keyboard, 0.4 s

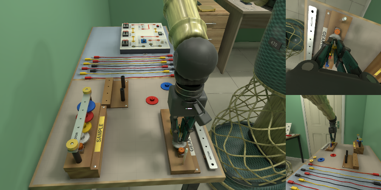R 108 426 342, 0 100 0, -100 0 -5, 14. Camera 499, 0 65 76, 100 -1 0

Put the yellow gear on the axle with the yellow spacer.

> f4 z15
